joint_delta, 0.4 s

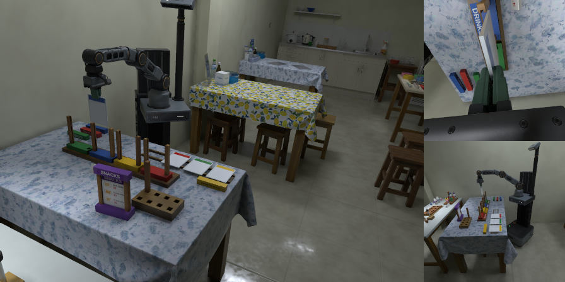R joints 42 47 41 0 92 -87, 494 -396 371, -1 0 -100, 71 -71 -1, 3. Torso joints 553. Base. Camera 2018 -390 839, -84 35 -42, 34 94 8

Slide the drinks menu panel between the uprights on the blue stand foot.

R461445594429459542497 B500500500
